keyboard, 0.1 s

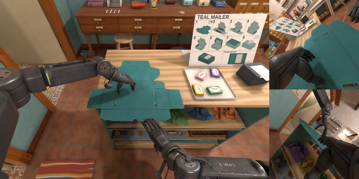R 67 558 193, -18 91 36, -42 -41 81, 81, tips 13 -31 89, 18 110 90, 3 110 91, -11 111 88, -26 104 71. L -48 515 424, -3 100 -1, -94 -3 -34, 65, tips 13 -1 105, 17 -78 106, 3 -78 105, -11 -79 102, -23 -80 90. Base. Head 0 50. Camera 1375, 0 77 64, 100 0 0

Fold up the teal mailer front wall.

R> a1 f5 s2 L> f2
